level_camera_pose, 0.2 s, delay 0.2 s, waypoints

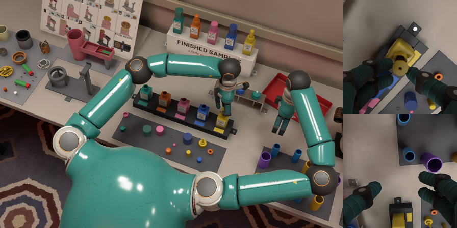R 400 1341 847, -1 100 -1, -40 -1 -91, 47, tips 0 -33 145, 12 31 147, -12 31 147. L 212 1393 940, 2 100 1, 22 0 -98, 15, tips 0 17 145, 12 -17 146, -12 -16 146. Base. Camera 1520, 1 84 55, 100 -2 0
R600835462499600499460499409047t500500500i500500500m500500500 L553848485502600501522500402015t500500500i500500500m500500500 B500500500

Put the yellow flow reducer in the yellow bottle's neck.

R600835462499600499460499409048i500501500m500501500 L553849485502600502522501402015i500499500
